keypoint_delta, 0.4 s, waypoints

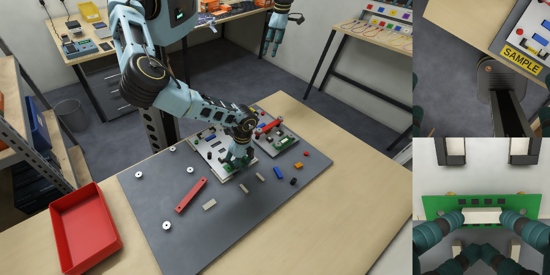R 122 645 440, 6 100 -6, 82 -1 57, 30, tips 18 -22 130, 19 24 130, -19 4 130, -19 -7 130. L 283 401 878, 0 100 0, -42 0 -91, 112, tips 19 66 131, 19 -66 131, -19 -66 131, -19 66 131. Base. Camera 716, -1 75 66, 100 1 0

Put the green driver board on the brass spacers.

R500509501512499509488499492t500513496i500480494m500482490r500517491 L500500500
